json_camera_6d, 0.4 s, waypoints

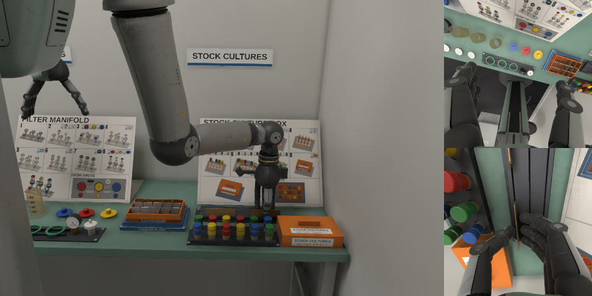R 133 183 992, -1 95 31, 2 -31 95, 8, tips 0 -13 145, 23 12 146, 0 12 146, -23 12 147. L -465 -105 914, -1 95 31, 98 -5 18, 126, tips 0 76 145, 23 -74 147, 0 -74 147, -23 -74 147. Base. Camera 529, 1 -95 -32
{"right": {"position": [0.133, 0.183, 0.992], "rotation": [-1.000, -0.020, 0.016, 0.021, -0.312, 0.950], "gripper": 0.008, "thumb": [0.000, -0.013, 0.145], "index": [0.023, 0.012, 0.146], "middle": [0.000, 0.012, 0.146], "ring": [-0.023, 0.012, 0.147]}, "left": {"position": [-0.465, -0.105, 0.914], "rotation": [-0.190, -0.310, 0.932, 0.982, -0.047, 0.185], "gripper": 0.126, "thumb": [0.000, 0.076, 0.145], "index": [0.023, -0.074, 0.147], "middle": [0.000, -0.074, 0.147], "ring": [-0.023, -0.074, 0.147]}, "base": [0.000, 0.000, 0.000]}

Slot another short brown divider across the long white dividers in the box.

{"right": {"position": [0.134, 0.181, 0.991], "rotation": [-0.999, -0.025, 0.028, 0.035, -0.310, 0.950], "gripper": 0.000, "thumb": [0.000, -0.005, 0.145], "index": [0.023, 0.004, 0.147], "middle": [0.000, 0.004, 0.147], "ring": [-0.023, 0.004, 0.147]}, "left": {"position": [-0.465, -0.105, 0.915], "rotation": [-0.191, -0.311, 0.931, 0.982, -0.048, 0.185], "gripper": 0.126, "thumb": [0.000, 0.076, 0.145], "index": [0.023, -0.074, 0.147], "middle": [0.000, -0.074, 0.147], "ring": [-0.023, -0.074, 0.147]}, "base": [0.000, 0.000, 0.000]}
